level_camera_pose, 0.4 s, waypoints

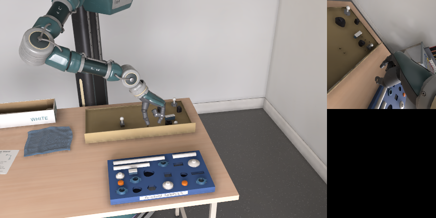R -40 746 1220, -3 99 -14, 92 8 37, 18, tips 15 24 125, 15 70 126, 6 44 74, -10 40 66, -21 39 59. Base. Camera 1600, 0 49 87, 100 0 0
R490687555497599486592508537018t500500500i500500500m500500500r500500500l500500500 B500500500

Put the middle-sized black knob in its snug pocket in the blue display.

R504691590500600501577499564018l499500500
